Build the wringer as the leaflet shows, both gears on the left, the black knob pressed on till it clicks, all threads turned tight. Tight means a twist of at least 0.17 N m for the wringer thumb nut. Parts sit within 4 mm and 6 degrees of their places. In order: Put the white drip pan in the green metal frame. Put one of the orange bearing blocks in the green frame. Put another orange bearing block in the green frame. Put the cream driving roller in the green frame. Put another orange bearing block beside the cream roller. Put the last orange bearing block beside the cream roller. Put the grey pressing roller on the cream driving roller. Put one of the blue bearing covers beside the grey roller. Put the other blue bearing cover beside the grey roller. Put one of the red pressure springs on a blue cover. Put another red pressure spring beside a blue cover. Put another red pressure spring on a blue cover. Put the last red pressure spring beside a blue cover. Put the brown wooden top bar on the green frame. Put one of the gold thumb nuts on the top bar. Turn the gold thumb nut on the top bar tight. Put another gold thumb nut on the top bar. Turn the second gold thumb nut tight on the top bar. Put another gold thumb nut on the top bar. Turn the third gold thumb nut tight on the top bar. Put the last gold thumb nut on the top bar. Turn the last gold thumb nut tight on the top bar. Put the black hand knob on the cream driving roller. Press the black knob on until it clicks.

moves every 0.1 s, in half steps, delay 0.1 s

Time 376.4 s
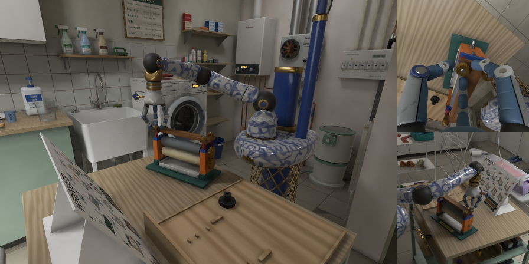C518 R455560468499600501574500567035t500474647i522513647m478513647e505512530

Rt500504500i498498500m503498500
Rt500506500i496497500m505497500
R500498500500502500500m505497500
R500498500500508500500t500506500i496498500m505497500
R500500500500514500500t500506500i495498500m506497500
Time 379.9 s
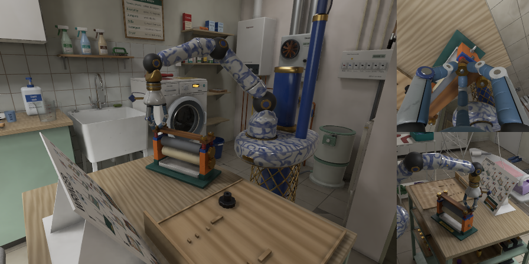C518 R454560469499600501556500583018t500482647i514508646m486508646e522481509

R500498500501536501500
Rt500511496i493494496m508489494
hold
Rt500512495
Rt500510496i495495497m507492496
R500498500500498500500t500503499i498498499m503497499
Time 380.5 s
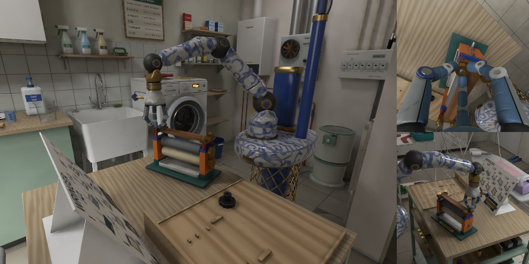C518 R454560468499600501569500573019t500482647i514509646m485508647e523480508

R500498500500494500500t500499500i501500500m499500500
R500498500500484500500t500498500i501500500m499500500
R500498500500468500500i502501499m498501499e494506511
R500500500500434500500t500498499m498501499
R500500500501402499500t500495500i505503500m495503500
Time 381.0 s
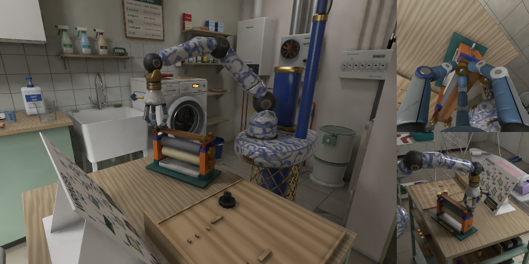C518 R454560468499600501553500585023t500479647i516510646m483509647e522481510

R500500500501386499500t500495499m495503500e484516524
R499500501499384499500i504502501m496503500
R499500501499384499500
R500500500500384500500i502500500e485520522
R500500500500384500500t500501500
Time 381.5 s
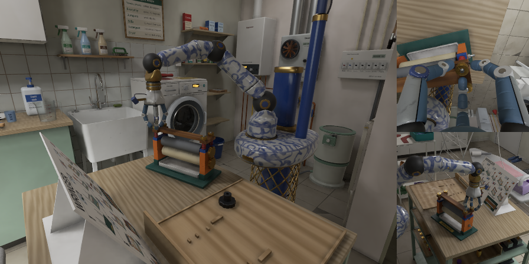C518 R454560468499600501453499588034t500474646i521512647m478512647e518486516

R499500501500384500500
R499500499501384499500e483524519
R499500499501384499500
R499500499499386499500
R500500500500384500500e484526518
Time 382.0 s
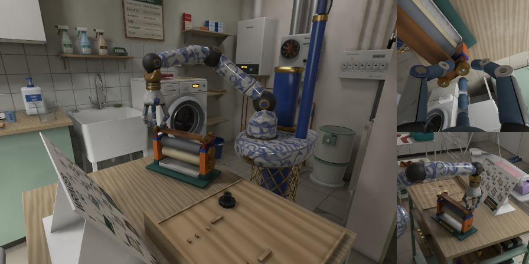C518 R454560468500600501400500500035t500475646i522512646m478513647e515491521

R501500499501384499500
R500500500501384499500
R501500499500384500500e486524514
R501500499500384500500
R499500499500384500500
